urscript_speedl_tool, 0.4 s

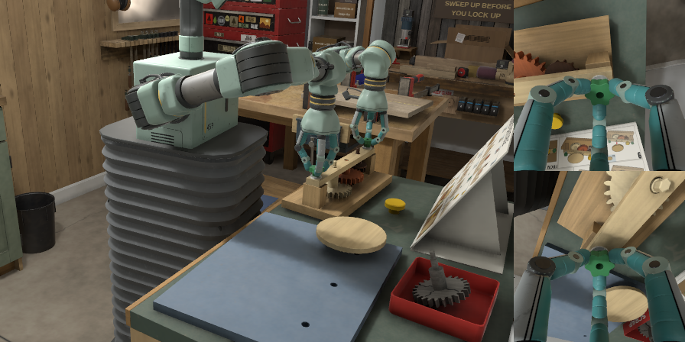R 164 434 1191, 0 100 0, 87 0 -50, 25, tips 0 -20 147, 18 10 147, -18 11 147. L 342 435 1444, 0 100 0, 22 0 97, 23, tips 0 20 146, 17 -9 145, -17 -9 145. Base. Camera 565, 1 35 94, 100 -4 0

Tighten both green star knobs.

speedl(in_tool([-0.002, -0.001, 0.000, -0.01, 0.01, 2.17]), a=5) # right
rq_move(241) # right
set_thumb([0.000, 0.035, -0.021]) # right
set_index([-0.037, -0.023, -0.031]) # right
set_middle([0.040, -0.022, -0.031]) # right
speedl(in_tool([0.000, 0.000, 0.000, -0.01, 0.00, 2.17]), a=5) # left
rq_move(242) # left
set_thumb([0.000, -0.010, -0.007]) # left
set_index([-0.010, 0.006, -0.010]) # left
set_middle([0.010, 0.006, -0.008]) # left
set_base([0.000, 0.000, 0.000])
